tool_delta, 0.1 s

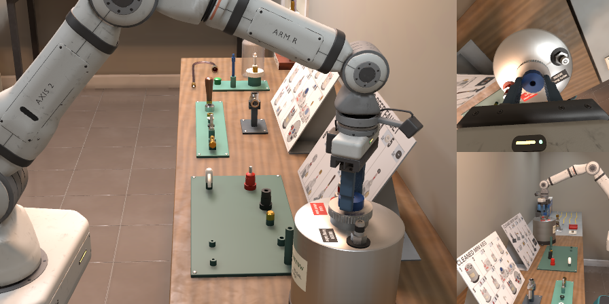R 208 520 995, 0 100 -1, -45 0 -89, 40. Camera 1556, 0 40 91, 100 -1 0

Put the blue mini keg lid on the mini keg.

R500500505500500500496
